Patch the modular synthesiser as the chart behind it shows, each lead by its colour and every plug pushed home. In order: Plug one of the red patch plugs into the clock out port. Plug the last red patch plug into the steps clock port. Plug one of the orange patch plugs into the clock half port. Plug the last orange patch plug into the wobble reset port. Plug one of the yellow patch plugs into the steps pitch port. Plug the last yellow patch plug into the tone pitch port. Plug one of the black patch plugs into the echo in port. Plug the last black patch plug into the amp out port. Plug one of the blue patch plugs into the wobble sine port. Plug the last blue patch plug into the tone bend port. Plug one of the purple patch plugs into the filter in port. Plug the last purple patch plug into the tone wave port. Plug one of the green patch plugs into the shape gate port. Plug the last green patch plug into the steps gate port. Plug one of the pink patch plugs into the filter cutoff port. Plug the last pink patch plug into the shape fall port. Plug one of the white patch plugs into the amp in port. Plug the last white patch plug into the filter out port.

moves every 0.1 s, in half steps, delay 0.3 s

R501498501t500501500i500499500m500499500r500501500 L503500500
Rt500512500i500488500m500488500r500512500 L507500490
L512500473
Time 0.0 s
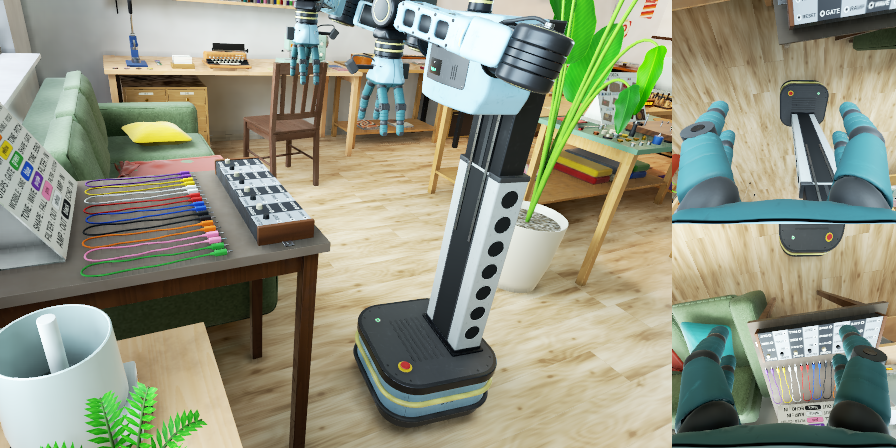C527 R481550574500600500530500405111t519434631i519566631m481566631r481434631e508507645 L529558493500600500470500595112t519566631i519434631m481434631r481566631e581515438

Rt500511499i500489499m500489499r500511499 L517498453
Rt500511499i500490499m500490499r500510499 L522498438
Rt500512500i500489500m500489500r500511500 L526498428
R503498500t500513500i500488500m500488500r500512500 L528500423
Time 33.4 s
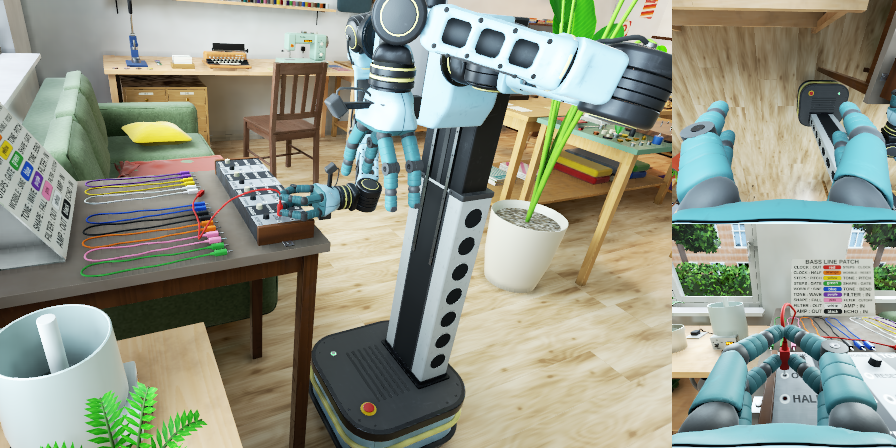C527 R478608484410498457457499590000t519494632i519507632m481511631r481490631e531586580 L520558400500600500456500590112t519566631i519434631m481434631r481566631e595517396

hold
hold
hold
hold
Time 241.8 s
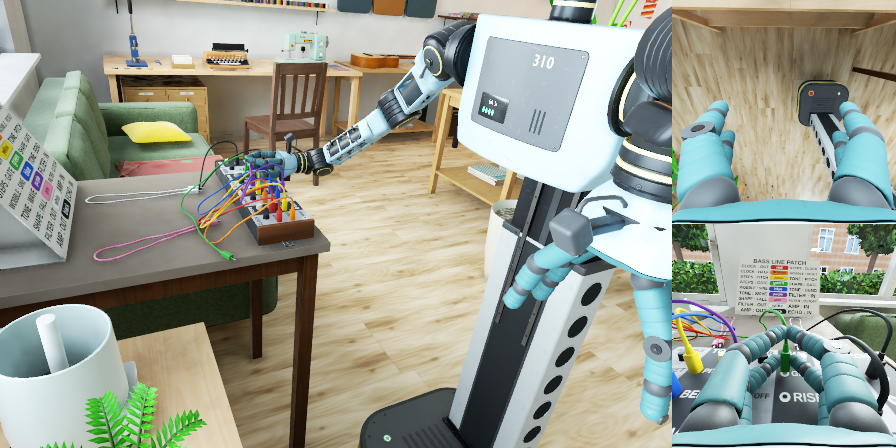C527 R448609546410496456457495590000t519497631i519508632m481513631r481490631e546561542 L558558322500600500457500590112t519566631i519434631m481434631r481566631e633517317

R500512500t499534470
R500518500
R500524500
R499526501
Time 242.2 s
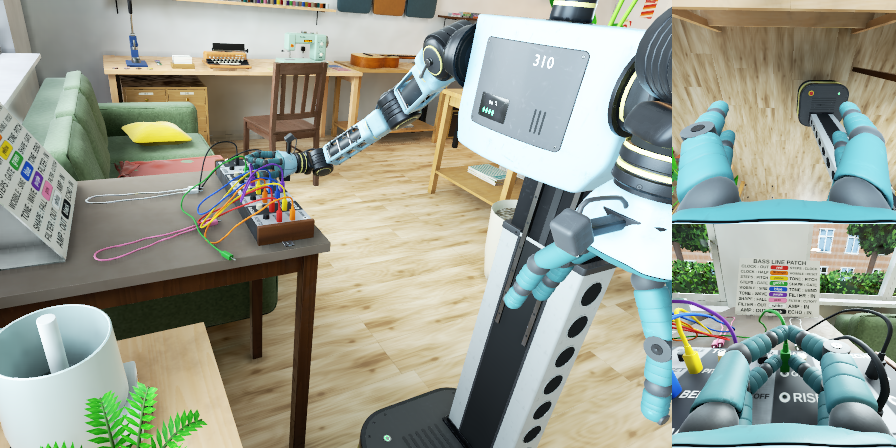C527 R448609546410496456457495590000t519499630i519508631m481512631r481491631e546561542 L558558322500600500457500590112t519566631i519434631m481434631r481566631e633517317

R499526501
hold
hold
hold
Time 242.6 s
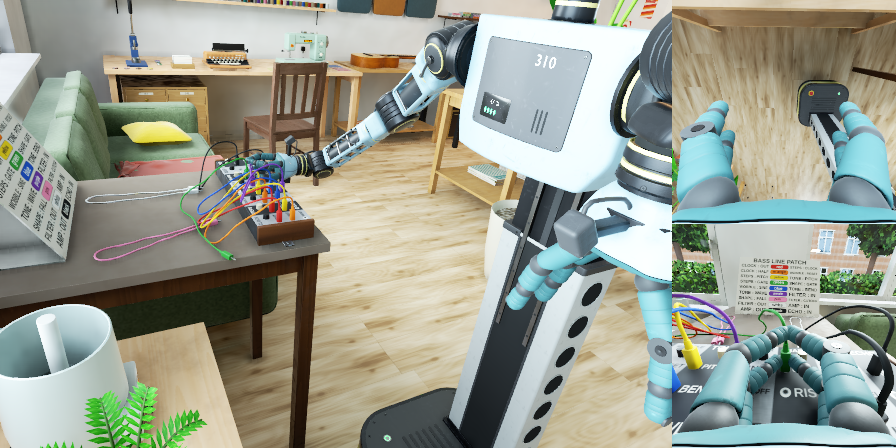C527 R448611546410495456457495590000t518499630i519508631m481512631r481491631e544562540 L559558322499600500457500590112t519566631i519434631m481434631r481566631e633517317

hold
hold
hold
hold
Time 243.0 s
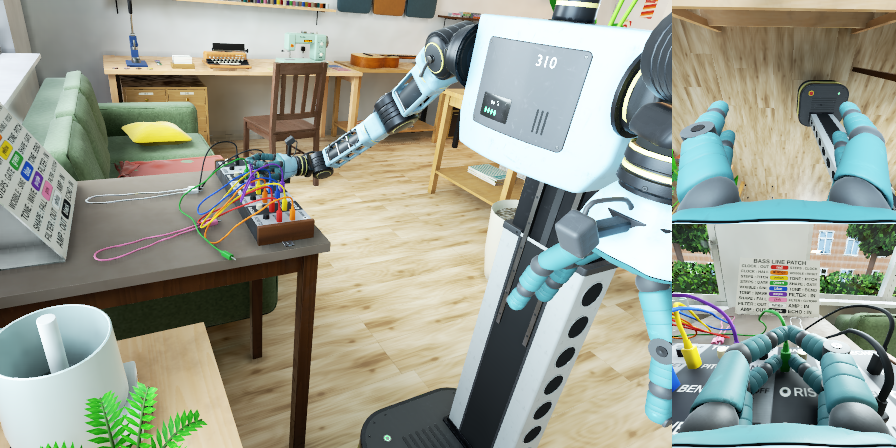C527 R448611546410495456457495590000t518499630i519508631m481512631r481491631e543563539 L559558322499600500457500590112t519566631i519434631m481434631r481566631e633517317

hold
hold
hold
hold
